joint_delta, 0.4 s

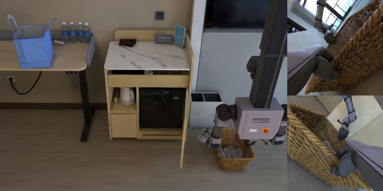R joints 10 9 62 65 -75 -115, 413 -181 171, 19 26 -95, -2 96 26, 11, tips 15 31 124, 21 57 126, 5 58 125, -12 57 122, -30 57 110. L joints 5 3 67 67 -66 -118, 412 111 170, 31 -32 -89, -3 94 -34, 12, tips 15 -29 125, 21 -56 126, 5 -56 125, -11 -53 122, -30 -56 109. Torso joints 12. Base. Camera -1718 800 2141, 83 0 -55, 0 -100 0

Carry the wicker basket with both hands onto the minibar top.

R500501500500500500489t500511498i499494498m500496500r500498499 L500499500499500500488t503468487i499517493m500509496r500504498l501505500
